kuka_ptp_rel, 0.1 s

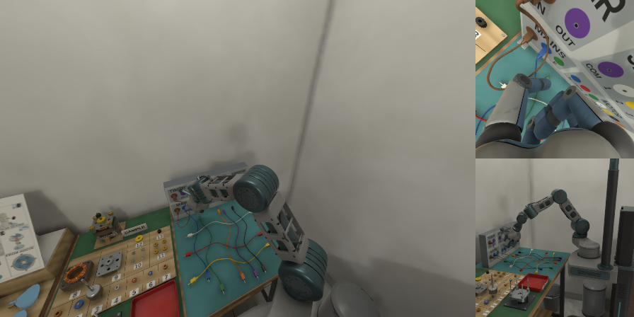R joints 55 -87 30 97 17 26 110, 644 71 120, 50 1 -87, 3 -100 0, 21, tips 0 -23 157, -23 0 94, 0 18 157, 17 0 122. Torso joints 587. Base. Camera 22 126 762, 79 -35 -51, -41 -91 0

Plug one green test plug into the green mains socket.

PTP_REL {A1 0.90, A2 -1.98, A3 2.27, A4 1.98, A5 1.92, A6 -7.01, A7 2.19}
GRIP(20.9)
